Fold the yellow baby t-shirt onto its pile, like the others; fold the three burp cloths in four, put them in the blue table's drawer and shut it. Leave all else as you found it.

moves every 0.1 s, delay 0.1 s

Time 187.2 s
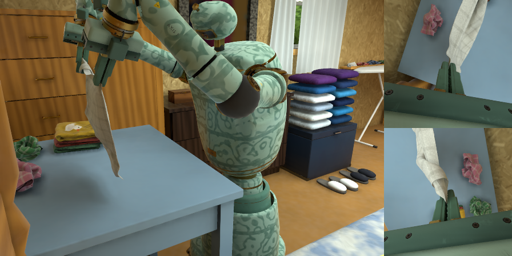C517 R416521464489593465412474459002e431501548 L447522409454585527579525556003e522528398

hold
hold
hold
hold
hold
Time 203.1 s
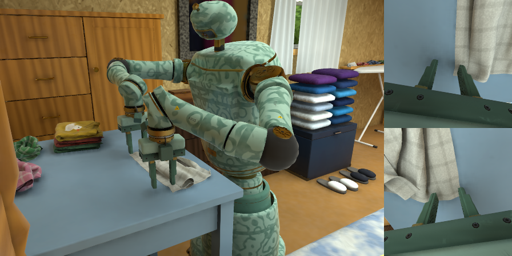C517 R451592483501600500414501450040e423528549 L478591420499600500593500537040e542555394

R502499501
hold
hold
L501496500500503500500
L501493501500508500500
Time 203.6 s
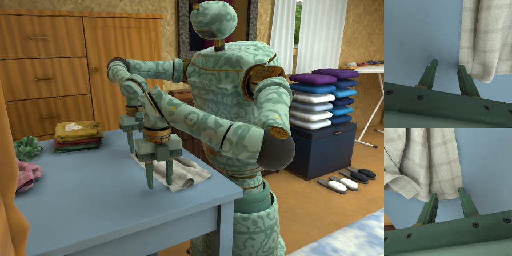C517 R451592484501600500414501450040e424527549 L477591420499600500593501537040e542555394

L502489501500514500500
L502487502500517500500
L502487502500519500500
L502490502500519499500
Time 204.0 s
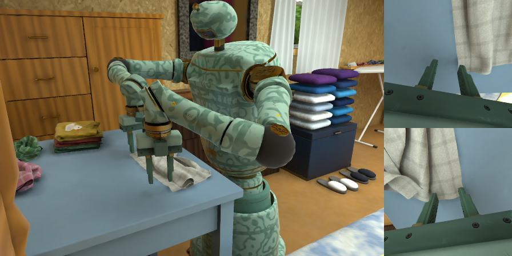C517 R451592484501600500414501450040e424527549 L478588420499600500598501521040e541554393

L503494502500519499500
L503497503500519500500
L504499503500519500500e502500500
L504500503500519500500e503497499
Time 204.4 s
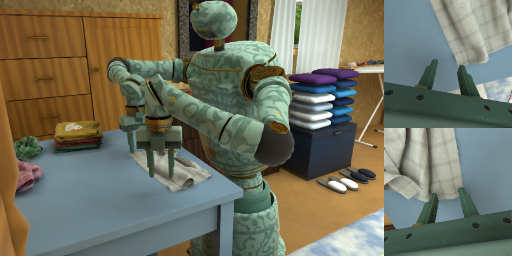C517 R451592484501600500414501450040e424527549 L479585421500600500600500493040e541553393

L504500503500519500500e503496498
L504500503500519500500
L505499503500520500500
L505499503500520500500
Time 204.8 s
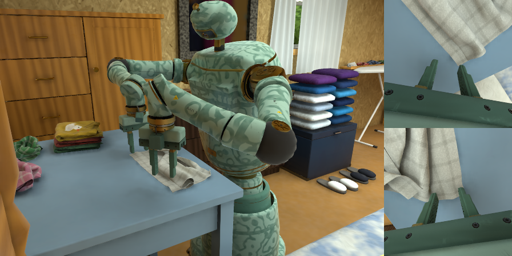C517 R451592483501600500414501450040e424527549 L480585423500600500593500462040e542552393

L505499504500519500500e503498499
L505500504500519500500e503498499
L505500504500519500500e502501500
L505501504501518500500e503501500
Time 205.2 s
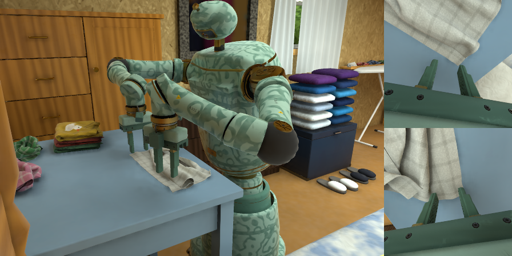C517 R451592484501600500414501450040e424527549 L482585424500600500578500438040e543552393

L504504503501517500500e504501500
L504509503500516500500e503505501
L503510503500512500500
L502508502500509500500
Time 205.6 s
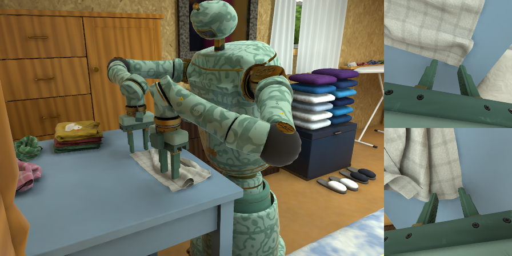C517 R451592484501600500414501450040e424527549 L484588425500600500561500421040e544554393

L501504501
hold
hold
hold
R501502501 L500505500
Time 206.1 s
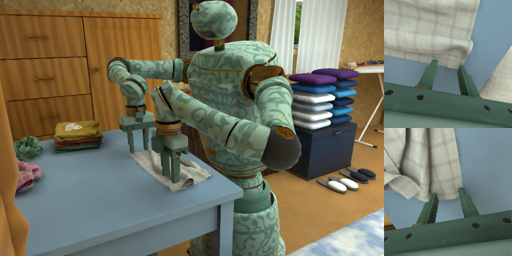C517 R451592484501600500414501450040e424527549 L484589425500600500557500418040e545555393

R501507501499500501500 L499516499500501501500
R501509500 L499519499
R501507500 L499512499
R501504500 L500505500500500500500
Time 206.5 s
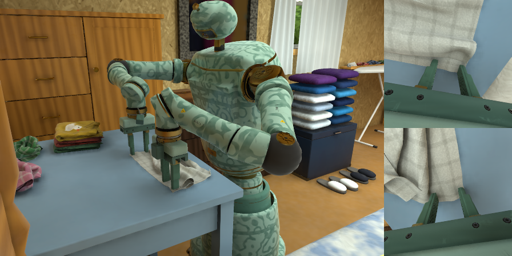C517 R451595483500600499414500450040e423529549 L484595425499600500556500417040e546560395

R500503501 L500504500
hold
L500503500
L500502500
hold
R500503500501500500495 L500502500500500500495
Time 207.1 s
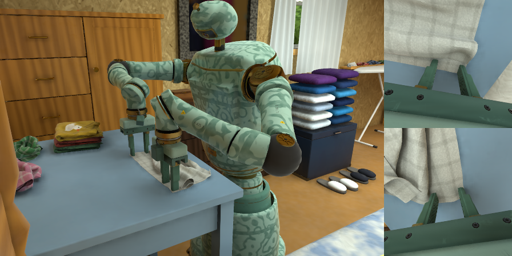C517 R451595484500600499414499450040e423529549 L484595425500600500556500417040e546560395

hold
hold
hold
R500502501500500500495 L500503500500500500495
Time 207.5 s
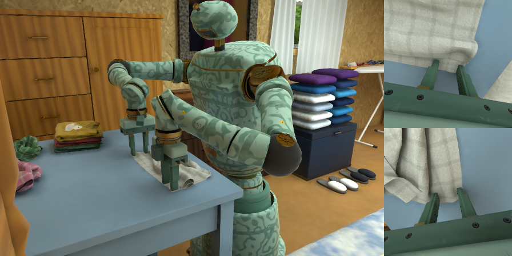C517 R451595483500600500414500450035e424529549 L484595425500600500556500417035e546560395

hold
R500503501 L501502500
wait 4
L500503500
hold
hold
L500502500
hold
hold
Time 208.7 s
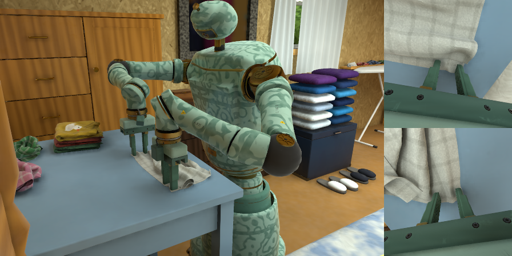C517 R451595484500600500414500450030e423529549 L484595425499600500556500417030e546560395

hold
L501503500
hold
hold
L500502500
hold
hold
L500503500
hold
hold
L500502500
hold
hold
hold
L501503500
hold
L500502500
hold
L500503500
hold
hold
hold
L500502500
hold
hold
L501503500
hold
hold
L500502500
hold
L500503500
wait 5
L500502500
R500503500500500500495 L500502500501500500495
